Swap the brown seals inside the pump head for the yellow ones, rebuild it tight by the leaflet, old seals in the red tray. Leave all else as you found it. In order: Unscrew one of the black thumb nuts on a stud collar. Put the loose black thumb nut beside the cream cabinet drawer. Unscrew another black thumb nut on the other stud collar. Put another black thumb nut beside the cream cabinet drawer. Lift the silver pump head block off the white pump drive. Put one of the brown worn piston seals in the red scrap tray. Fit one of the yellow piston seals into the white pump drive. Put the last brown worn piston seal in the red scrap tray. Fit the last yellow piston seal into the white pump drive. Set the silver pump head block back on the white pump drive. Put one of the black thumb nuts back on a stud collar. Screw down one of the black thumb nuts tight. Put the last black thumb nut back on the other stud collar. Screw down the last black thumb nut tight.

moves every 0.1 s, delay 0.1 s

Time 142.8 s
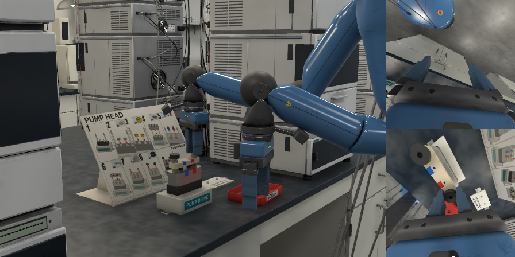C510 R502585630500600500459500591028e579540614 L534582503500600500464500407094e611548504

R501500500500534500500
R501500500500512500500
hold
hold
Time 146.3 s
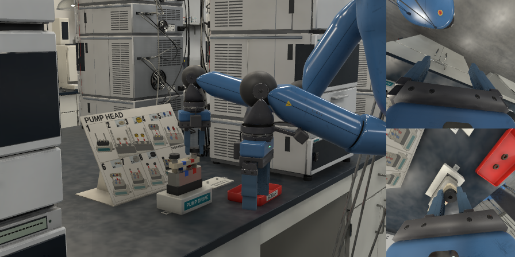C510 R502585630500600499599500514031e579540614 L534582503500600500464500407094e611548504

R500500500500559499500
R500500500500559499500
R500500500500559499500
R500500500500559499500
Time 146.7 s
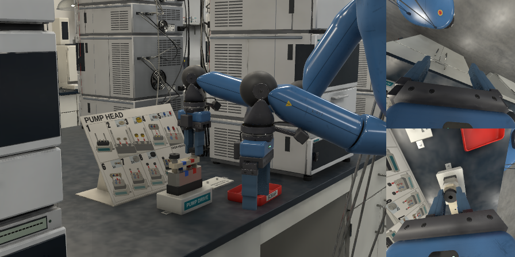C510 R502586630500600500568500427029e579540614 L534582503500600500464500407094e611548504

R500500500500559500500
R500500500500558500500
R500500500500558500500
R500500500500559500500
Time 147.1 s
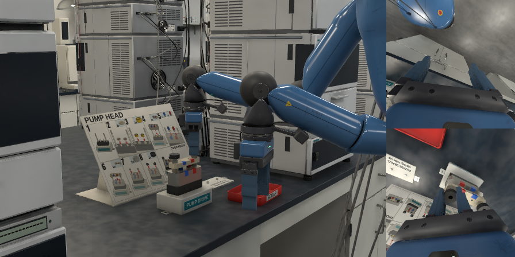C510 R502586630500600500496500400029e579540614 L534582503500600500464500407094e611548504

R500500500500559500500
R500500500500559500500
R500500500499559500500
R500500500499559500500
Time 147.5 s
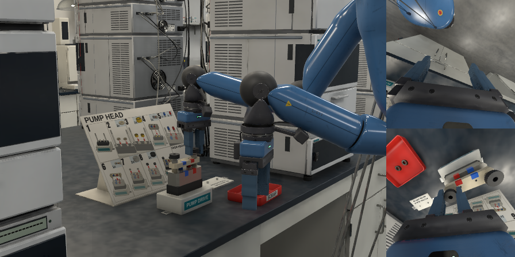C510 R502586630500600500414500450029e579540614 L534582503500600500464500407094e611548504

R500500500500559500500
R500500500500559500500
R500500500500559500500
R500500500500559500500
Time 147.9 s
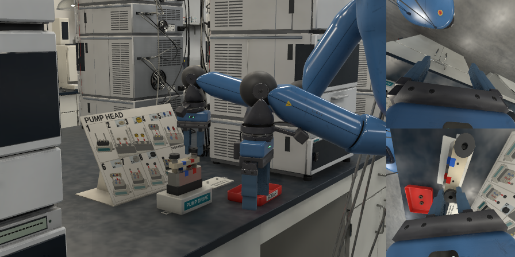C510 R502586630500600500407500536029e579540614 L534582503500600500464500407094e611548504

R500500500500558500500
R500500500500558500500
R500500500500555500500
R501500500500534500500
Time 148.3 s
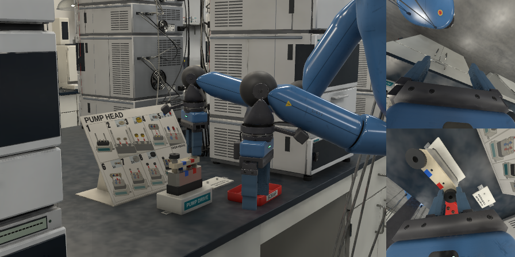C510 R502586630500600500470500595029e579540614 L534582503500600500464500407094e611548504

R501500500500512500500
hold
hold
R500500500500499500510
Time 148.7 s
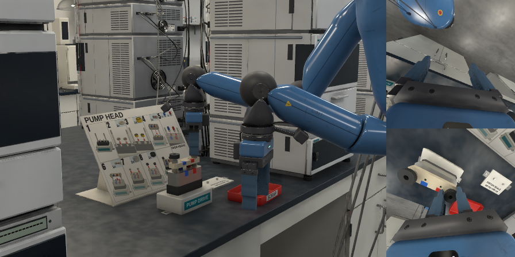C510 R502586630500600500500500600029e579540614 L534582503500600500464500407094e611548504

R500500500500495500508
R500500500500475500500
R500500500500453500500
R501500500500443500500
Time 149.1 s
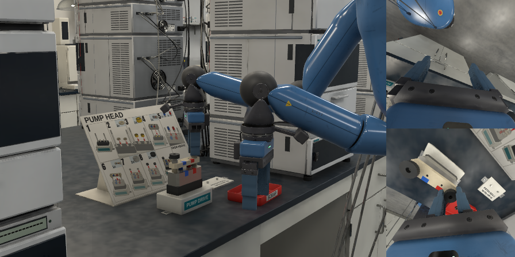C510 R502586630500600500484500599029e579540614 L534582503500600500464500407094e611548504

R500500500500442500500
R500500500500442500500
R500499500500441500500
R500499500500441500500
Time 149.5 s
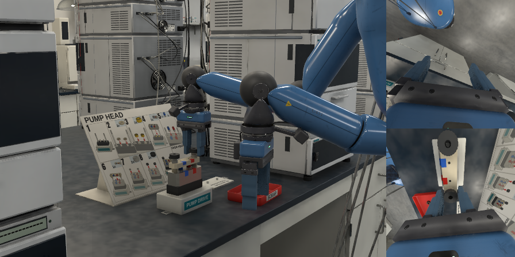C510 R502586630500600500414500551037e579540614 L534582503500600500464500407094e611548504

R500500500500441500500
R500500500500441500500
R500500500500441500500
R500499500500442500500
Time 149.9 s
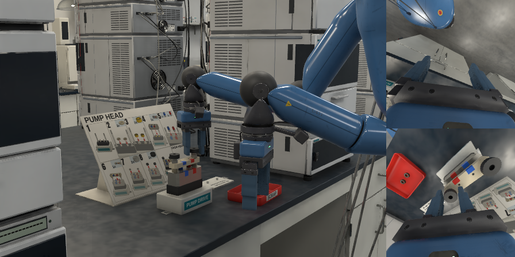C510 R502586630500600500411500453037e579540614 L534582503500600500464500407094e611548504

R501499500500442500500
R500500500500441500500
R500500500500441500500
R500500500500441500500
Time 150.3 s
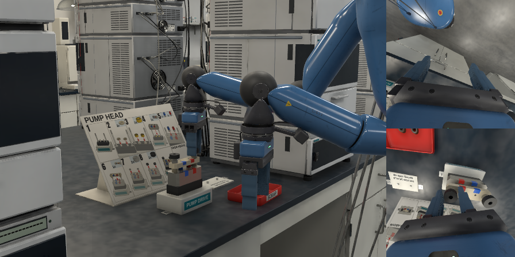C510 R502586630500600500481500402037e579540614 L534582503500600500464500407094e611548504

R500500500500441500500
R500500500500442500500
R500499500500442500500
R501499500500441500500
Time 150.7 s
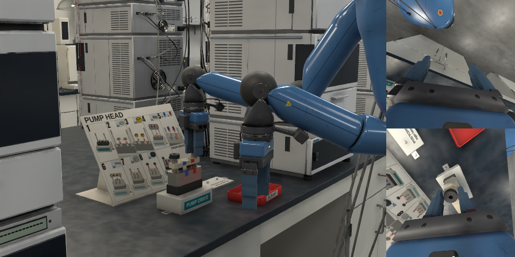C510 R502586630500600500556500417037e579540614 L534582503500600500464500407094e611548504

R500500500500441500500
R500500500500441500500
R500500500500446501464
R500500500500466501500
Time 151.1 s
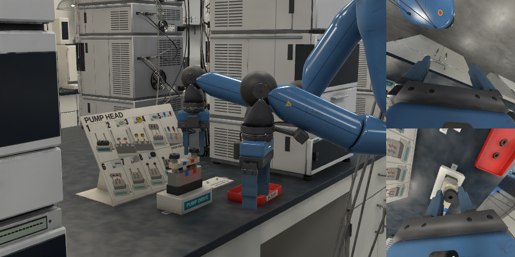C510 R502586630500600500600500502037e579540614 L534582503500600500464500407094e611548504

R500500500500493500500
R500499500500524500500
R500499500500547500500
R500499500500557500500
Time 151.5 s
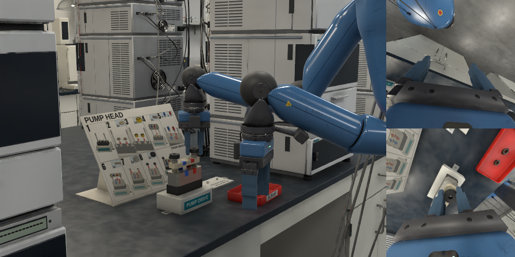C510 R502586630500600500600500506029e579540614 L534582503500600500464500407094e611548504

R500499500500559500500
R500499500500559499500
R500499500500559499500
R500499500500559500500
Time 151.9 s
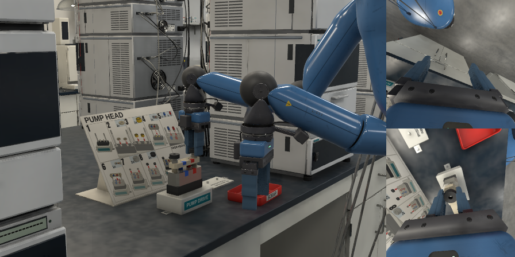C510 R502586630500600500559500419029e579540614 L534582503500600500464500407094e611548504

R500499500500558500500
R500499500500558500500
R500499500500559500500
R500499500499559500500
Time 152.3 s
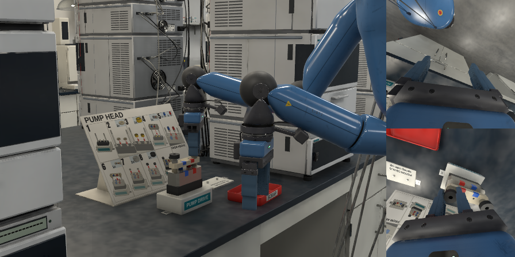C510 R502586630500600500475500403029e579540614 L534582503500600500464500407094e611548504

R500499500499559500500
R500499500500559500500
R500499500500559500500
R500499501500559500500
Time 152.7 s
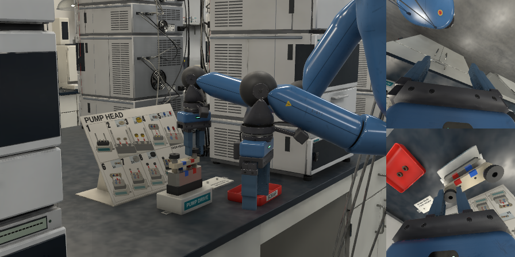C510 R502586630500600500413500450029e579540614 L534582503500600500464500407094e611548504

R500499501500559500500
R500499501500559500500
R500499501500559500500
R500499501500559500500
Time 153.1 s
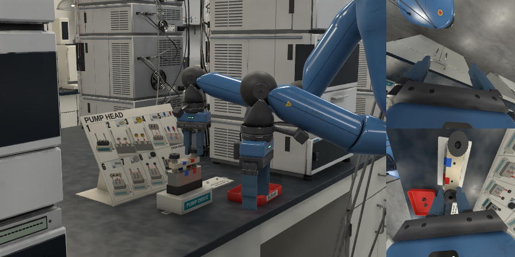C510 R502586630500600500411500546029e579540614 L534582503500600500464500407094e611548504

R500500501500559500500
R500500500500559500500
R500500500500556500500
R500500500500536500500
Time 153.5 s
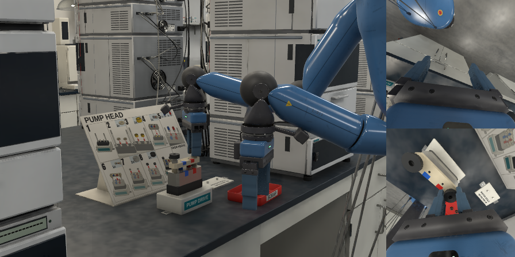C510 R502586630500600500478500598029e579540614 L534582503500600500464500407094e611548504

hold
hold
hold
R500500500500502500515
hold
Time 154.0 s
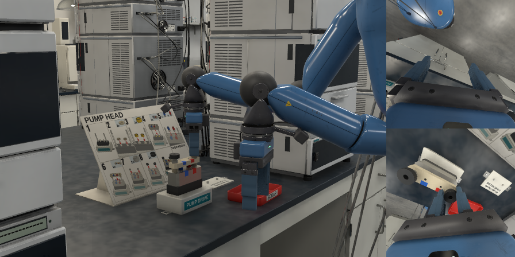C510 R502586630500600500499500600029e579540614 L534582503500600500464500407094e611548504

R500500500500501500500
hold
hold
hold
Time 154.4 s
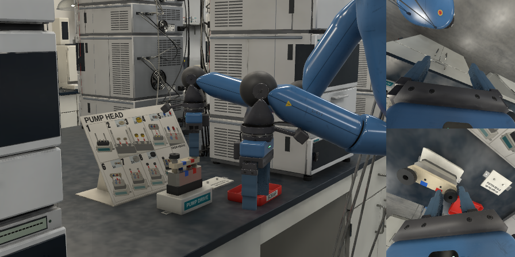C510 R502586630500600500500500600044e579540614 L534582503500600500464500407094e611548504

R501499500
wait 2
R500500500
hold
R500494500
